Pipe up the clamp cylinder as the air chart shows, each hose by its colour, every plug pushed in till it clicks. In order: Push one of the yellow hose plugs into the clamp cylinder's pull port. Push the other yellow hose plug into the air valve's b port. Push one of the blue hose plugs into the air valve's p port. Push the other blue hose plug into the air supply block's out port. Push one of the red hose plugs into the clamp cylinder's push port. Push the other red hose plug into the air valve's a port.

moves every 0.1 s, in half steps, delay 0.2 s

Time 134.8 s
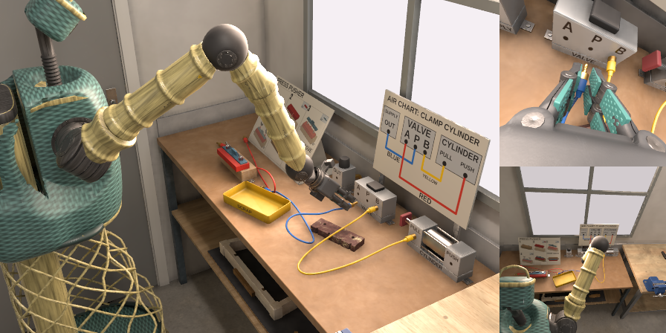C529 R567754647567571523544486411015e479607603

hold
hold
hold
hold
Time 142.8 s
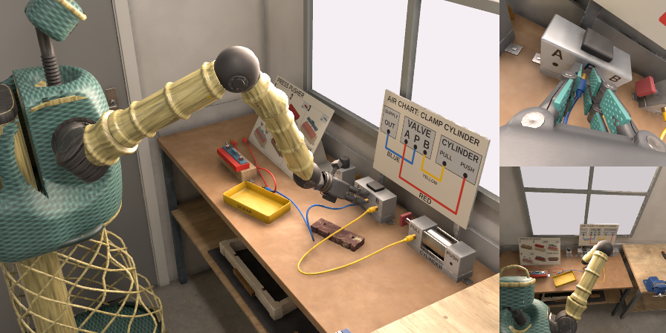C529 R579754652577557528545482412015e486619595

hold
hold
hold
hold
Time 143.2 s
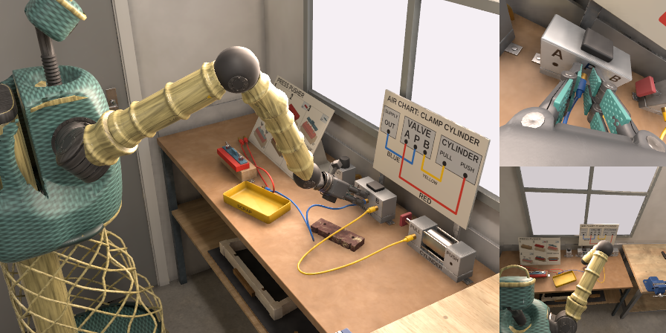C529 R579754652577557528545482412015e486619595

hold
hold
hold
hold
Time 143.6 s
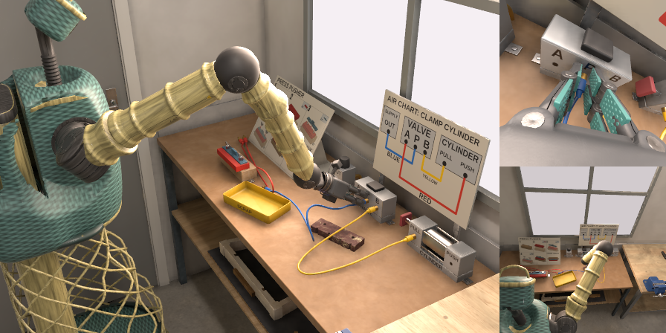C529 R579754652577557528545482412015e486619595

hold
hold
hold
hold
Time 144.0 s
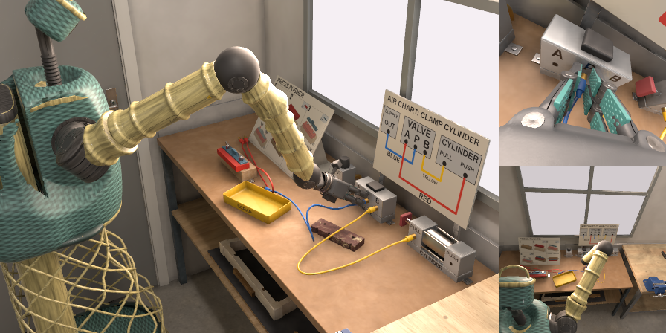C529 R579754652577557528545482412015e486619595

hold
hold
hold
hold
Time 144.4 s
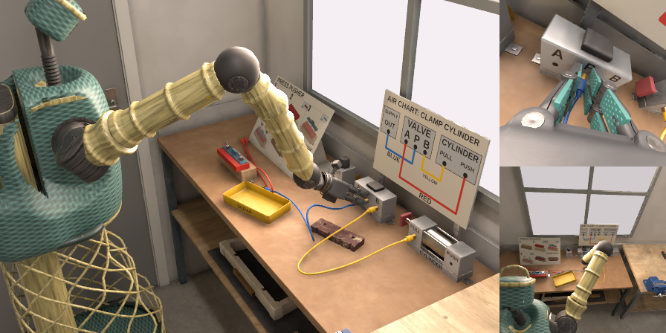C529 R579754652577557528545482412015e486619595

hold
hold
R496500499499500502519
hold
hold
